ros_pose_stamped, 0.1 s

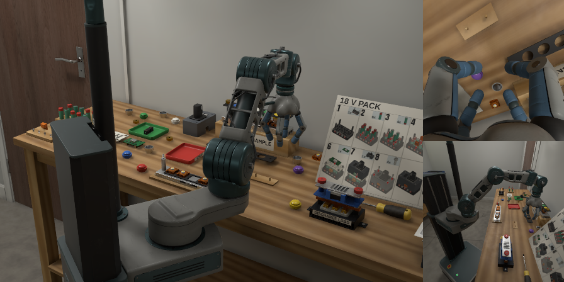R 593 315 120, -1 0 -100, 69 73 -1, 60, tips 0 -40 157, 40 0 158, 0 40 158, -40 0 157. Base. Camera -407 -1153 875, 41 82 -40, 89 -45 0
pose: {position: {x: 0.5929, y: 0.3146, z: 0.1203}, orientation: {x: -0.370, y: -0.929, z: 0.002, w: 0.004}}
gripper: {position: 0.0602}
thumb: {thumb_x: 0.0000, thumb_y: -0.0397, thumb_z: 0.1574}
index: {index_x: 0.0395, index_y: 0.0000, index_z: 0.1575}
middle: {middle_x: 0.0000, middle_y: 0.0395, middle_z: 0.1575}
ring: {ring_x: -0.0400, ring_y: 0.0000, ring_z: 0.1575}
base: {forward: 0.0000, left: 0.0000, turn_left: 0.000}

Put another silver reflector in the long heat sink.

pose: {position: {x: 0.6435, y: 0.3264, z: 0.1021}, orientation: {x: -0.414, y: -0.910, z: 0.002, w: 0.000}}
gripper: {position: 0.0601}
index: {index_x: 0.0397, index_y: 0.0000, index_z: 0.1575}
middle: {middle_x: 0.0000, middle_y: 0.0396, middle_z: 0.1575}
ring: {ring_x: -0.0393, ring_y: 0.0000, ring_z: 0.1574}
